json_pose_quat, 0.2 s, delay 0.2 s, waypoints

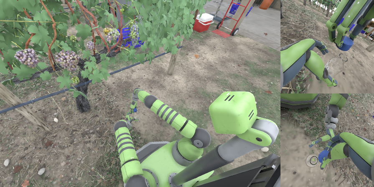R 708 -179 199, 8 -21 -97, -38 90 -22, 47, tips 16 9 146, 23 71 144, 6 71 144. L 682 -162 98, 11 -81 -57, -99 -14 0, 103, tips 15 18 143, 23 -99 143, 6 -100 144. Camera 29 299 1438, 51 -40 -76, -56 -83 6
{"right": {"position": [0.708, -0.179, 0.199], "rotation": [0.021, -0.199, 0.973, -0.111], "gripper": 0.047, "thumb": [0.016, 0.009, 0.146], "index": [0.023, 0.071, 0.144], "middle": [0.006, 0.071, 0.144]}, "left": {"position": [0.682, -0.162, 0.098], "rotation": [0.303, 0.668, -0.582, 0.349], "gripper": 0.103, "thumb": [0.015, 0.018, 0.143], "index": [0.023, -0.099, 0.143], "middle": [0.006, -0.100, 0.144]}}

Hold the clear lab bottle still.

{"right": {"position": [0.707, -0.179, 0.198], "rotation": [0.019, -0.197, 0.974, -0.109], "gripper": 0.032, "thumb": [0.016, 0.023, 0.148], "index": [0.022, 0.062, 0.142], "middle": [0.006, 0.066, 0.143]}, "left": {"position": [0.685, -0.190, 0.078], "thumb": [0.015, 0.018, 0.142]}}
